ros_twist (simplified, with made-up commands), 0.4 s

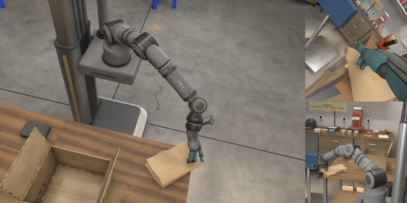R 508 -430 -6, -1 -18 -98, 10 -98 18, 0, tips 54 80 67, 19 68 88, 4 69 93. Camera 382 -987 998, -7 62 -78, 97 22 9

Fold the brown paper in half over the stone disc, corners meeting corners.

twist: {linear: {x: 0.001, y: -0.066, z: -0.001}, angular: {x: 0.01, y: 0.01, z: -0.19}}
gripper: {position: 0.000}
thumb: {thumb_x: 0.000, thumb_y: 0.000, thumb_z: 0.000}
index: {index_x: 0.000, index_y: 0.000, index_z: 0.000}
middle: {middle_x: 0.002, middle_y: 0.001, middle_z: 0.001}
